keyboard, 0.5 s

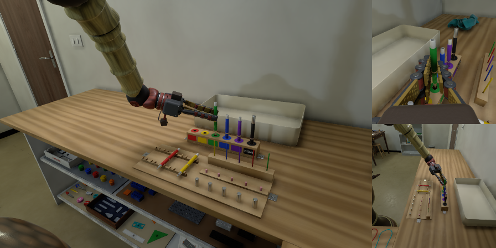R 75 313 697, 94 35 -3, -3 1 -100, 11. Base. Camera 436, -3 44 90, 100 7 0

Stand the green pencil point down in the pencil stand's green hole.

> a1 f34 x11
